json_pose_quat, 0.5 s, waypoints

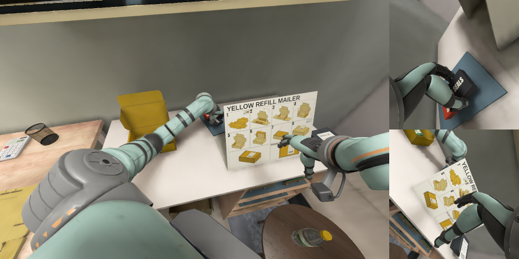R 394 -55 251, 21 -18 -96, 65 76 0, 81, tips 13 -10 103, 18 89 104, 3 89 105. L 599 288 62, 10 18 -98, -92 40 -2, 49, tips 13 -8 104, 18 -69 105, 3 -69 105. Base. Head 36 44. Camera 92 49 578, 54 42 -73, 59 -81 -4
{"right": {"position": [0.394, -0.055, 0.251], "rotation": [0.132, 0.340, 0.930, -0.048], "gripper": 0.081, "thumb": [0.013, -0.010, 0.103], "index": [0.018, 0.089, 0.104], "middle": [0.003, 0.089, 0.105]}, "left": {"position": [0.599, 0.288, 0.062], "rotation": [0.092, -0.546, 0.831, 0.049], "gripper": 0.049, "thumb": [0.013, -0.008, 0.104], "index": [0.018, -0.069, 0.105], "middle": [0.003, -0.069, 0.105]}, "base": [0.000, 0.000, 0.000], "head": [0.628, 0.769]}

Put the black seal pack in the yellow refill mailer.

{"right": {"gripper": 0.080, "thumb": [0.012, -0.010, 0.103], "middle": [0.004, 0.090, 0.105]}, "left": {"position": [0.460, 0.322, 0.106], "rotation": [0.091, -0.546, 0.832, 0.049], "gripper": 0.035, "thumb": [0.014, -0.018, 0.104], "index": [0.018, -0.063, 0.104], "middle": [0.003, -0.064, 0.104]}}
